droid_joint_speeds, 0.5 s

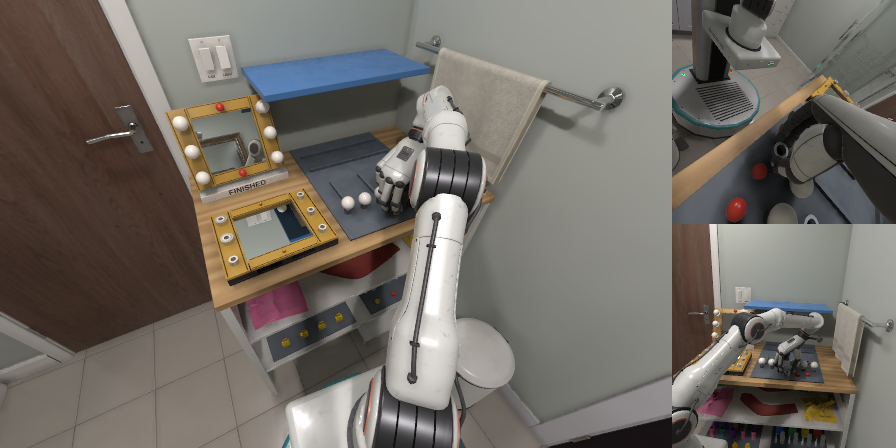R joints 33 44 56 -38 144 156, 557 -269 29, 0 -1 -100, -43 90 0, 26, tips 21 42 176, 33 89 177, 9 90 177, -14 57 88, -30 57 79. Torso joints 335. Base. Head -20 45. Camera 18 128 584, 67 -24 -71, -34 -94 0

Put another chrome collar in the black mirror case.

[0.00, -0.03, 0.01, -0.02, 0.01, -0.03, 0.92, -0.002, -0.002, 0.001, 0.000, 0.000, 0.000, 0.000, 0.000, 0.000, -0.001, 0.003, -0.011, -0.002, 0.002, -0.006, 0.000, 0.000, 0.000, 0.000, 0.00, 0.00]
